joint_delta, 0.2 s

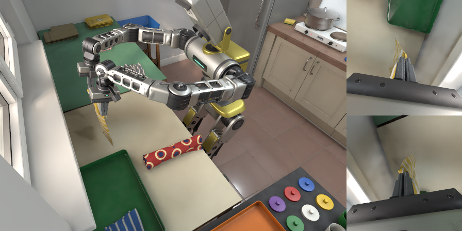R joints 96 34 -82 73 82 -90 -52, 592 -206 244, 28 0 -96, -96 -1 -28, 2. L joints 100 1 -87 53 83 -89 -37, 588 -6 243, 27 1 -96, 96 2 27, 2. Torso joints 375. Base. Camera 645 728 919, -33 -61 -72, -88 47 0

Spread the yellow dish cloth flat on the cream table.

R500500500500500500500503 L500500500501499500500498 B500500500
